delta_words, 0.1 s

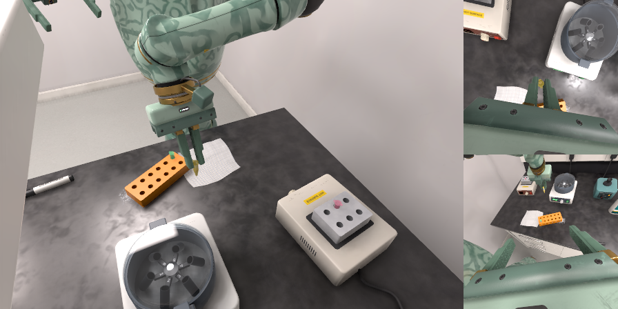R -365 206 673, 61 62 -50, -62 -2 -78, 110. L -79 379 383, 16 94 -29, -88 0 -48, 12. Camera 540, -1 69 72, 100 2 0

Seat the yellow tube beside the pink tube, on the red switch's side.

R right 0 tipaway 0 L right 50 up 1 near 14 tipaway 0 close 4
